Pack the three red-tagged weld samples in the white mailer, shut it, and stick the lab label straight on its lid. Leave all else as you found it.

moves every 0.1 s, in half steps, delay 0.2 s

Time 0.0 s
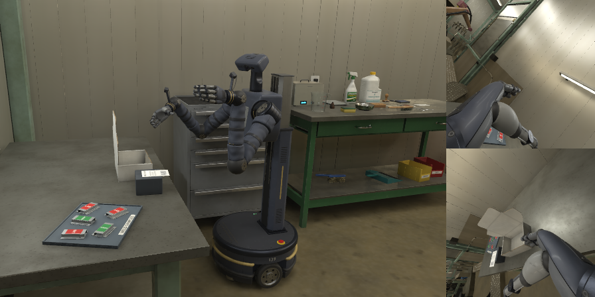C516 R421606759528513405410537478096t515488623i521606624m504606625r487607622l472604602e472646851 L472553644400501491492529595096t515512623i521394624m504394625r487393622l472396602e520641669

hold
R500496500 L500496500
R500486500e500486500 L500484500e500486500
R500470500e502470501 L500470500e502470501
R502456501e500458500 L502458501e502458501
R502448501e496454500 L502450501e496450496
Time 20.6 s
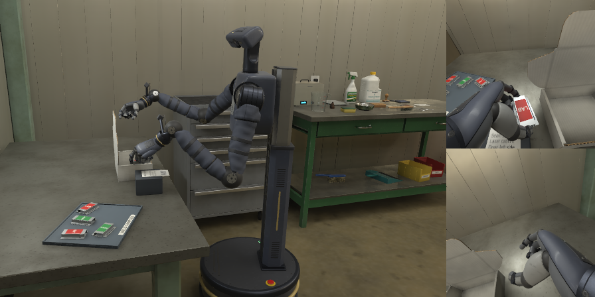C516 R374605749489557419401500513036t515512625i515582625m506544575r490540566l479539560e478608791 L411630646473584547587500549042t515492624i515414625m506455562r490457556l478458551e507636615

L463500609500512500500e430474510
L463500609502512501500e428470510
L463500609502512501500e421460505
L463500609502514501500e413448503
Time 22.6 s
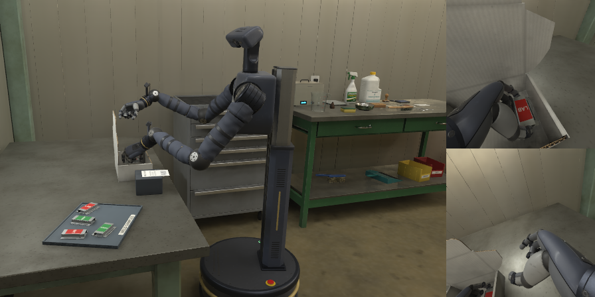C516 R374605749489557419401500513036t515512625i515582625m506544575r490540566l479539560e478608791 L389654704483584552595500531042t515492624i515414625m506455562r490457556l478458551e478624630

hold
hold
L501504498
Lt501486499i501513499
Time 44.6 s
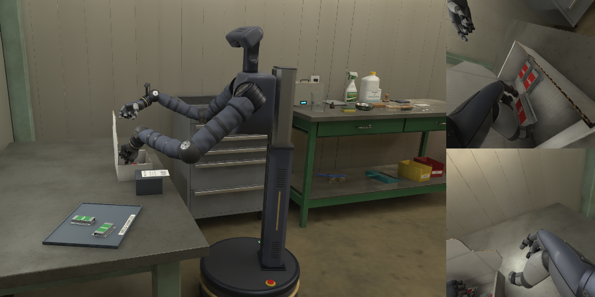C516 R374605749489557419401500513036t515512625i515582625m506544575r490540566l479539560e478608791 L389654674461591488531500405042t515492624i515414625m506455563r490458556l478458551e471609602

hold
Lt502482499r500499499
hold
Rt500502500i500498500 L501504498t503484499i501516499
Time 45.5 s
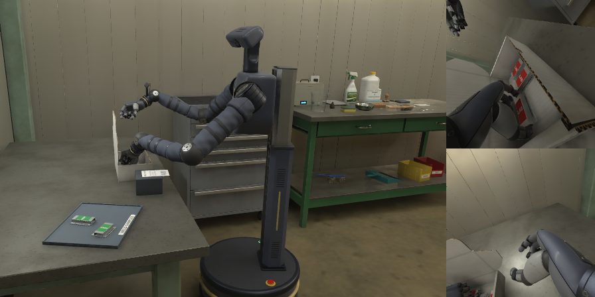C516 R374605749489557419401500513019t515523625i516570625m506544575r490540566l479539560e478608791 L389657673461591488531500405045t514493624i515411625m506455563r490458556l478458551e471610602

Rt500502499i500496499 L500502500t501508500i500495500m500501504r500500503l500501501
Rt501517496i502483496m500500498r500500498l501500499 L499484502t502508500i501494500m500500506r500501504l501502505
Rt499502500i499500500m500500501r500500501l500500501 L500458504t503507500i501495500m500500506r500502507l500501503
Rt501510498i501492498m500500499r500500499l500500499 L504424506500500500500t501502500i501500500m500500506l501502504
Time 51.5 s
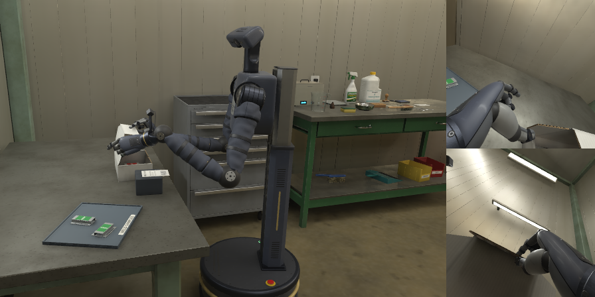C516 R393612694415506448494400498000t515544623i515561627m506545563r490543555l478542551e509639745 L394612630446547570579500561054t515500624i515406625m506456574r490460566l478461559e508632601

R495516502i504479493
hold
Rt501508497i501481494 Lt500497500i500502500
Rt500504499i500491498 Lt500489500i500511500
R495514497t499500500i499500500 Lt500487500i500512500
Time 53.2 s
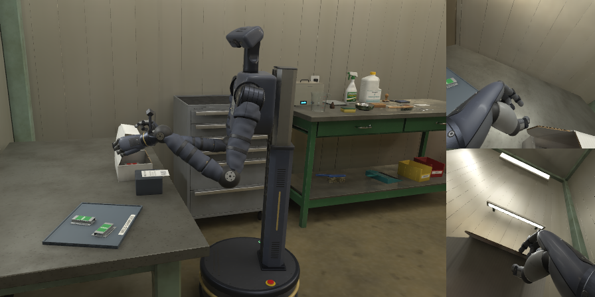C516 R398612706420520443473404504014t515527624i515569624m506543573r490540565l479539558e513638764 L394612630446547570579500561013t515474624i516435625m506457574r490460566l478461559e508632601

R467492579483486444500 Ll500500501
R468490578482486446500i500501501 Lt500501500
R469492570485488450500i500503501 Li499500500
R472494555488488458500
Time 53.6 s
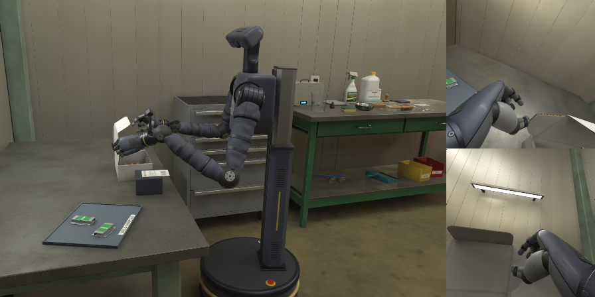C516 R391611722440541431436424511013t515526624i515564624m506543574r490541566l479539559e501618796 L394612630446547570579500561014t515474625i516433625m506456574r490460567l479461560e508632601

R472494546489490461500
R470496537490492466500 Lr500500499
R469498525492492471500
R470502516493492474500
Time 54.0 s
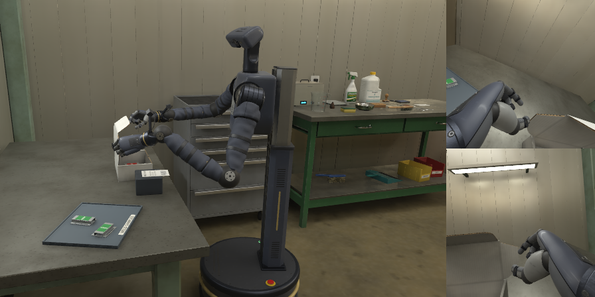C516 R385610733461549422414450511014t515526624i515567625m506543574r490541566l479539560e490592812 L394612630446547570579500561014t515474625i515433625m506456574r490460567l478461560e508632601

R468502515493494474500e447406498
R459504506492494471500e440414481
R442506491490492466500e418418454
R427508481489490463500e405428430
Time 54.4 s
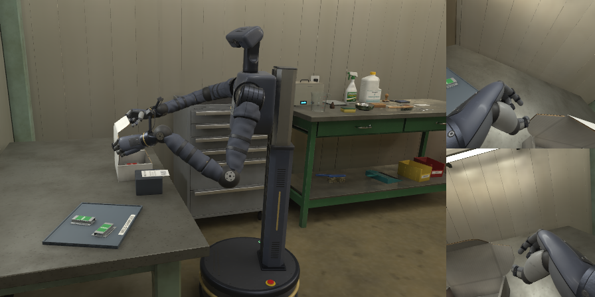C516 R379610737475550417406468510014t515526624i515567625m506543574r490541566l479539560e478572811 L394612630446547570579500561014t515474625i515433625m506456574r490460566l478461560e508632601

R429510471490490466500e410446416 L495506511502500501500e497506514
R439512460492494471500 L492506525504500502500
R465512453492496480500 L491508536503500504500
R491516451494498490500 L487512538503500504500
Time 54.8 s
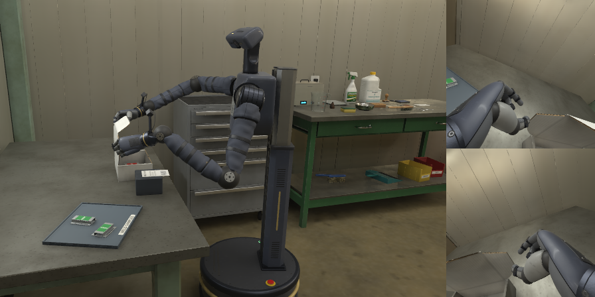C516 R364612731495547412400495504014t515526624i515567625m506543574r490541566l479539560e460560794 L393613633445546570579500561014t515474625i515433625m506456574r490460566l478461560e507633603

R506514454495500497500 L485510539505500503500
R508512457496502500500 L486508536504500502500
R507508472496502500500 L491506522
L496502507502500501500
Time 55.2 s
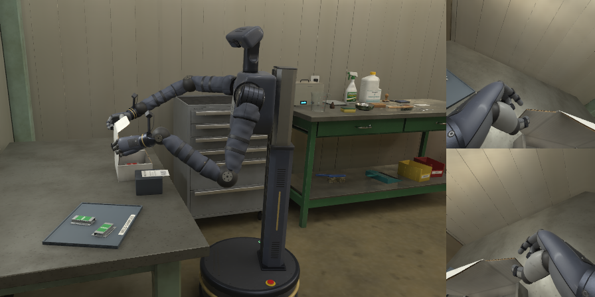C516 R363615722498544410400500503014t515526624i515567625m506543574r490541566l479539560e456563789 L390615640445543571579500561014t515474625i515433625m506456575r490460566l478461560e506634610

hold
hold
R500500500t500502500i500499500 Lt500497500i500502500
Rt500505500i500496500 Lt500494500i500504500
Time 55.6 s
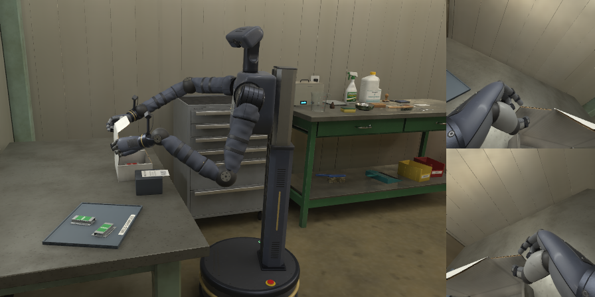C516 R364615719497542409400500503014t515526624i515567625m506543574r490541566l479539560e456564789 L389615642444542572579500561014t515474625i515433625m506456575r490460566l478461560e505635611

hold
Rt500504500i500496500 Lt500495500i500504500
Rt500504500i500496500 Lt500495500i501504500
Ri500496500 Lt500495500i501504500
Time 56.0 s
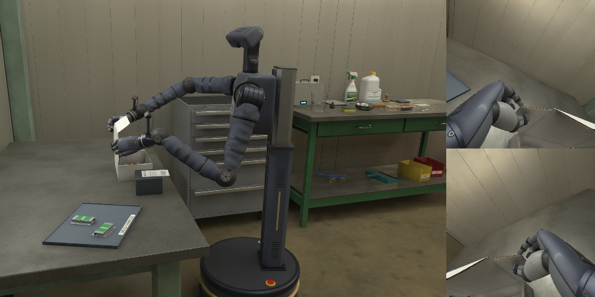C516 R364615719497542409400500503007t515531624i515563625m506543574r490541566l479539560e456564789 L389615642444542572579500561006t515467625i515437625m506456574r490460566l478461560e505635611

Rt500504500i500496500 Lt500495500i501504500
Rt500504500i501496500 Li500504500
Rt500504500i501496500 Lt500500499i500504500
Rt500504500i501496500 Li500504500
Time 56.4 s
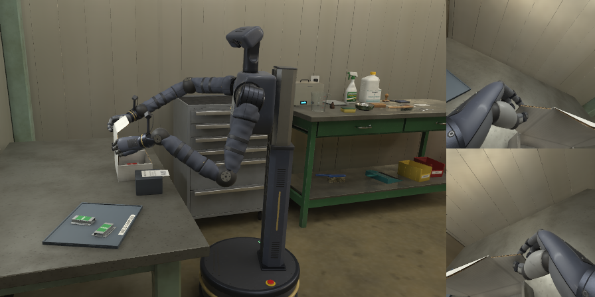C516 R364615719497542409400500503000t515536624i516558625m506543574r490541566l479539560e456564789 L389615642444542572579500561000t515463625i516442625m506456574r490460566l478461560e505635611

Rt500504500i500496500 Lt500502500i501504500
Rt500499500i500496500 Li501505500
Ri500495500 Li500504500
Rt500508498i501494498 Lt500493498i500506498m500500499l501500499
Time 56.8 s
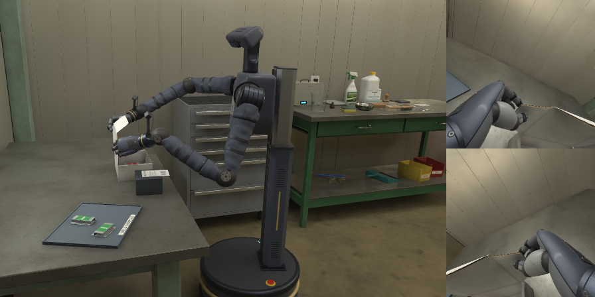C516 R364615719497542409400500503000t515538625i516555626m506543574r490541566l479539560e456564789 L389615642444542572579500561000t515465624i517446626m506456574r490460566l478461560e505635611

Rt501518494i502487494m500500497r500500497l501501498 Lt501485495i502513494m500500497r500500497l501500498
Rt503526490i504481490 Lt502477491i504519490l501500497
Rt503523490m500500497r500500497l501500497 Lt503477491i504520490m500500497r500500497
Ri504480490m500500497r500500497l500500497 Lm500500497r500500497l500500498e500492473
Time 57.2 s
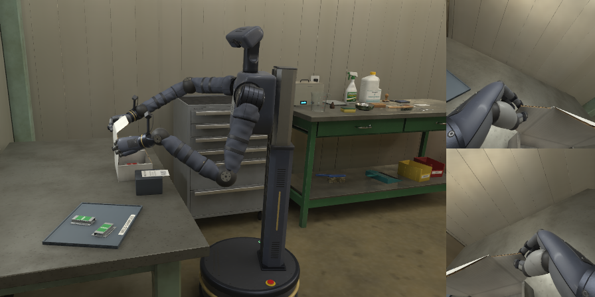C516 R364615719497542409400500503000t515540624i517552625m506543572r490541564l479540558e456564789 L389615642445542572579500561000t515462624i517449625m506456572r490460564l479461558e505635611

Rm500500497r500500497 Lm500500497r500500497l500500498e498480441
Rm500500497r500500497l500500498 Lt503479492i504521490m500500497r500500497l500500498e496472428
Rm500500497r500500497l500501498 Lm500500497r500500497l500499498e496468428
Le492464431
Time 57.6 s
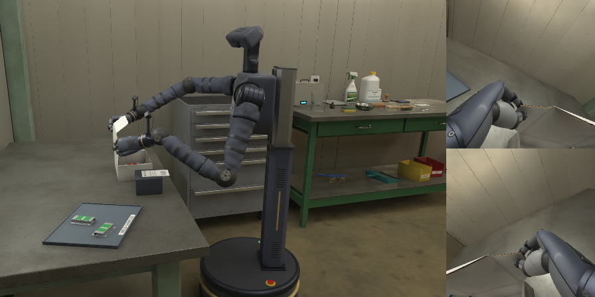C516 R364615719497542409400500503000t515540624i517553625m506543568r490540560l479540555e456564789 L389615642444542572579500561000t515461624i517449625m506456568r490460560l479460555e505631602

Rt503521491m500500497r500501497l500501498 Lm500500497r500499498l500499498e490460435
Le489458441
R517500502500514500500 L516500508500488500500e504490484
R541502503500530500500m500501498r499501499l500501499 L535502520500472500500m500499498r499499499l500499498e522536545
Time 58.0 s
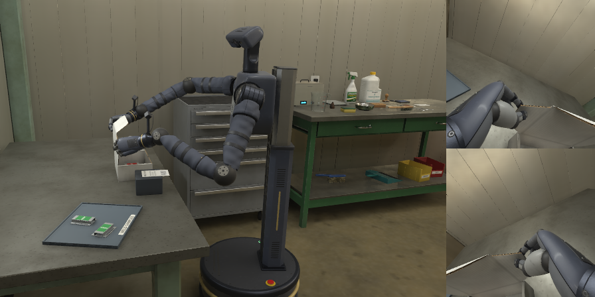C516 R364615719496542409400500504000t515540624i517553625m506544565r490541557l478541552e456564789 L389615642444542571578500562000t515461624i517449625m506456565r491459558l479459553e503623588

R557504498500538500500 L544502533500464500500e528558586
R556504490500536500500e568602548 L538502539500462500500e522556603
R550502481500534500500e556600522 L529502544500462500500t505481492i504521490r500499499e515546608
R549502464499540502500t505517493r500501499l500500499e545604496 L525506553500458500500e498534611
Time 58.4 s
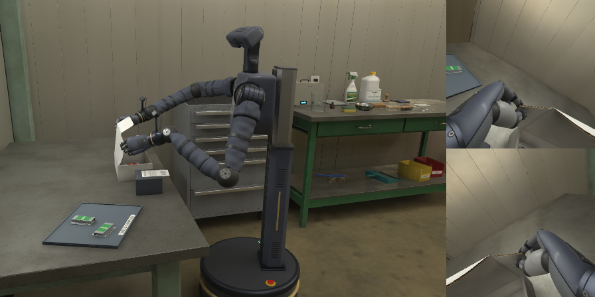C516 R372616720474543413404500528000t514543623i516554625m506545563r490542556l478542552e469577802 L396615646429542556562500578000t513459623i517448625m506455563r490459557l478458551e508632602

R554506451497546501500e528604471 L522506567500452500500t506484493r500498499e478520605
R555512449497546501500 L519512573502450501500e461506595
R550518454497544501500 L516518571502454501500e456496579
R550532467494530504500 L524532555502468505500t502480492e476496539
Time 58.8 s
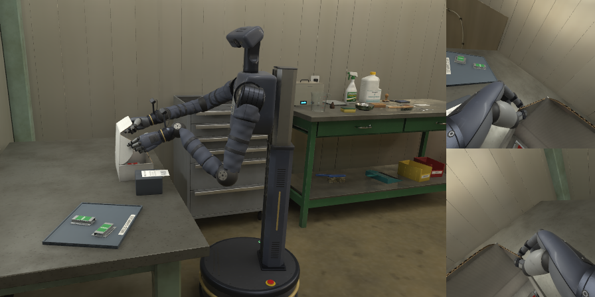C516 R382617715447543427419499558000t516541624i516554625m506545563r490543555l478542551e476597799 L401617656414542529532500595000t516461624i517448625m506455563r490457556l478458551e505637623

R553546484490512506500e542560483 L536546536503486508500e513504505
R548560497487498509500e567566496 L540560523503500513500e543512481
R539568502483490512500e583568495 L537568516505508516500e555512467
R529570505483486512500e581560494 L529568508505512516500e550508458
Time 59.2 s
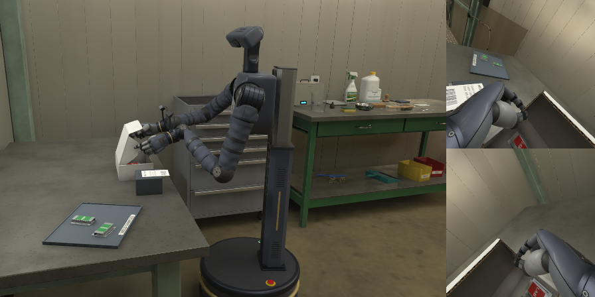C516 R391624714434535434429499570000t516541624i516556626m506545563r490543555l478542551e484610794 L408624663407535515516501599000t516462624i516447626m506455563r490457556l478458551e506637626

R518566505487486509500e570548490 L521564502504514513500
R510548498492488503500e543528490 L511544501504512506500
L504522502
hold
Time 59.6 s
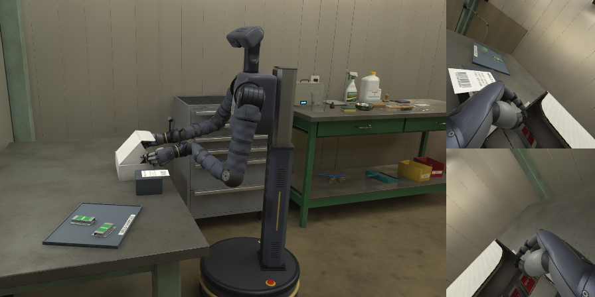C516 R396634717436524427425499566000t516540624i516556626m506545563r490543555l478542551e499620793 L413634664405523521522501598000t514462624i516447626m506455563r490457556l478458551e514638619

R501512494
Rt502518493i504479491 L497506501501504498500t505480492i504521490
R500512491t500507498i501491497 L497506501t505484495i503517493
Rt500499500i501500500e503508495 Lt505487496i502514495
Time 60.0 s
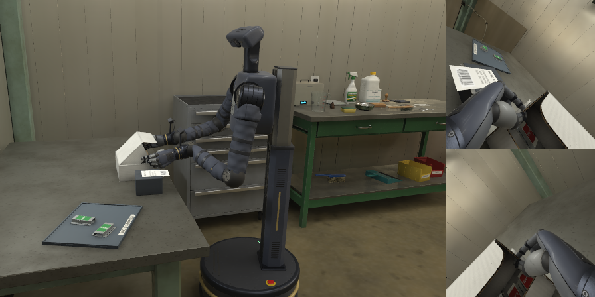C516 R396634716436524427425499566000t516540624i516556626m506545563r490543555l478542551e499620793 L413635664405523522523501597000t514462624i517447625m506455563r490457556l478458551e514638619

R501510489t500498500i500502500 Lt504488496i501512495
R503508490t500498500i500503500e509510491 Lt504489497i501511496
R501504494t500497500i500503500e512510490 Lt504490497i502510496
R499502497t499489500i499509499m500500502r500499504l501499503e511508492 Li502509497
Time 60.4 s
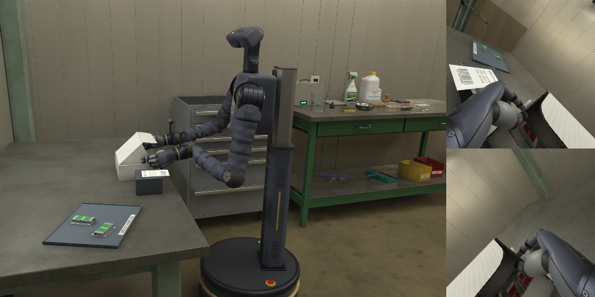C516 R396635716437524426424500565001t516537624i516560626m506545563r490543555l478542551e500622792 L413635663405523522523500597000t514464625i516447626m506455563r490457556l478458551e514638618

R514500507t499488500i499511499m500499507e524508501 Lt503490497i501509497
R535498515500498500500i499511498m500500505r500498507l501498506e545508509 Lt503491497
R545494531504498502500i500504500m500500503r500499504l500499504e560504519 Li501508497
R542488546509496505500i500499500m500500505l500500503e562496524 Lt502492498
